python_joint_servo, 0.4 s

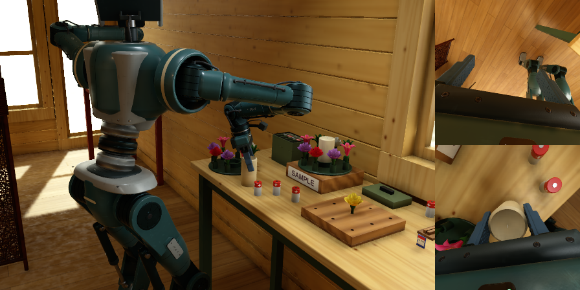R joints 79 44 -105 122 -121 89 -40, 376 -204 76, 16 -26 -95, -84 -54 0, 56. L joints -13 108 17 105 108 -88 20, 381 439 296, 0 0 -100, 0 -100 0, 110. Torso joints 415. Base. Camera -777 -1066 595, 71 63 -30, 67 -75 1
right.servo_j([1.372, 0.774, -1.841, 2.125, -2.120, 1.545, -0.693])
right.gripper.move(0.056)
left.servo_j([-0.229, 1.893, 0.295, 1.832, 1.888, -1.540, 0.341])
left.gripper.move(0.110)
torso.move(0.415)
base.move(0.000, 0.000, 0.000)

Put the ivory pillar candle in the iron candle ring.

right.servo_j([1.411, 0.785, -1.810, 2.158, -2.068, 1.584, -0.697])
right.gripper.move(0.051)
left.servo_j([-0.227, 1.892, 0.294, 1.832, 1.887, -1.541, 0.341])
